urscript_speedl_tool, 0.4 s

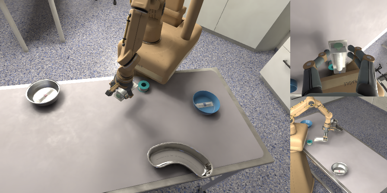R -37 616 472, -12 98 17, -81 -19 55, 40, tips 0 -27 122, 10 27 123, -10 27 123. Camera 1529, 8 80 60, 99 -11 0

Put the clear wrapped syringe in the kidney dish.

speedl(in_tool([0.043, -0.219, -0.058, -0.23, 0.51, -1.47]), a=5)
rq_move(194)
set_thumb([0.000, 0.000, 0.000])
set_index([0.000, 0.000, 0.000])
set_middle([0.000, 0.000, 0.000])
